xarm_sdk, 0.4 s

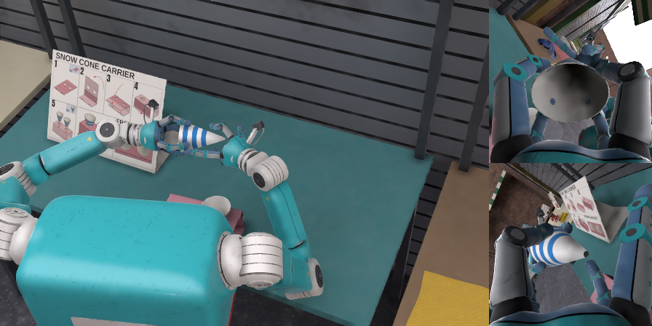R 441 -105 306, 63 77 -13, -21 1 -98, 60, tips 0 -35 124, 87 0 116, 0 38 124, -87 0 116. L 443 -36 305, 0 -100 3, 24 3 97, 64, tips 0 39 123, 38 0 123, 0 -38 123, -38 0 123. Base. Camera -785 -452 1536, 67 15 -72, 15 -99 -7
right.set_servo_cartesian([441.0, -104.9, 306.4, -97.4, 9.9, -40.5])
right.set_gripper_position(404)
right.move_thumb(0.0, -35.4, 123.6)
right.move_index(86.8, 0.0, 116.2)
right.move_middle(0.0, 38.0, 123.5)
right.move_ring(-86.9, 0.0, 115.9)
left.set_servo_cartesian([442.9, -36.1, 304.8, 88.3, 13.7, -0.2])
left.set_gripper_position(432)
left.move_thumb(0.0, 39.1, 122.8)
left.move_index(38.4, 0.0, 122.7)
left.move_middle(0.0, -38.3, 123.1)
left.move_ring(-37.8, 0.0, 122.8)
base.move(0.0, 0.0, 0.0)

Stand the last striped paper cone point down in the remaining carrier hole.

right.set_servo_cartesian([441.4, -169.9, 305.5, -97.3, 9.9, -40.5])
right.set_gripper_position(505)
right.move_thumb(0.0, -44.0, 123.4)
right.move_index(96.3, 0.0, 108.9)
right.move_middle(0.0, 44.1, 123.5)
right.move_ring(-95.9, 0.0, 109.0)
left.set_servo_cartesian([437.0, -11.5, 300.4, 100.8, 13.5, 2.5])
left.set_gripper_position(331)
left.move_thumb(0.0, 35.9, 122.3)
left.move_index(29.1, 0.0, 121.1)
left.move_middle(0.0, -28.7, 121.5)
left.move_ring(-28.5, 0.0, 121.1)
